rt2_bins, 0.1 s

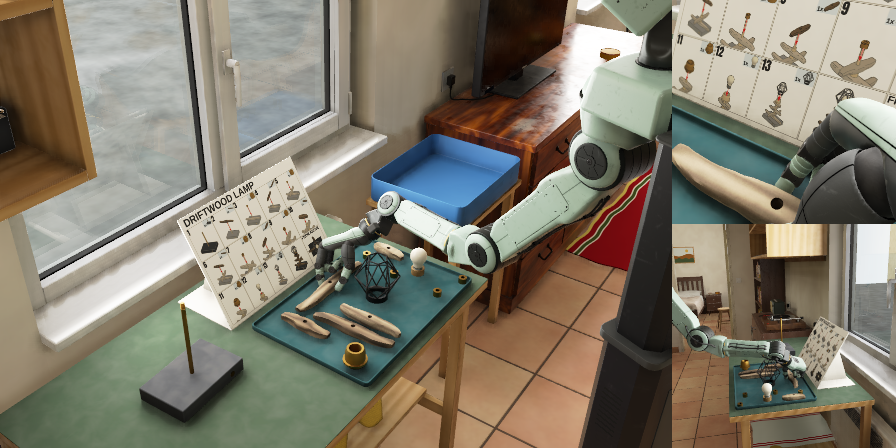R 687 224 24, -27 42 -86, 84 54 0, 16, tips 21 29 149, 21 77 151, 8 52 90, -14 48 80. Base. Camera -687 1049 1196, 72 -45 -53, -53 -85 0

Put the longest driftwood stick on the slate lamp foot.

0 128 129 133 128 128 128 255 129 134 127 129 123 127 128 127 126 128 128 125 128 128 128
